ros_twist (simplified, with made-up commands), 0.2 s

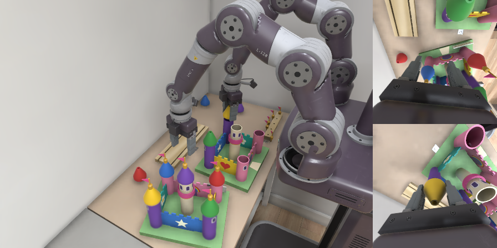R 394 -113 167, 1 0 -100, -77 63 -1, 51. L 441 180 189, -1 0 -100, -99 16 1, 65. Base. Camera 62 745 784, 44 -68 -59, -85 -52 -3

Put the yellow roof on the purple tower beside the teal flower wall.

right_twist: {linear: {x: 0.004, y: 0.000, z: -0.004}, angular: {x: 0.00, y: 0.00, z: 0.00}}
right_gripper: {position: 0.047}
left_twist: {linear: {x: 0.000, y: 0.000, z: 0.000}, angular: {x: 0.00, y: 0.00, z: 0.00}}
left_gripper: {position: 0.065}
cmd_vel: {linear: {x: 0.000, y: 0.000}, angular: {z: 0.00}}
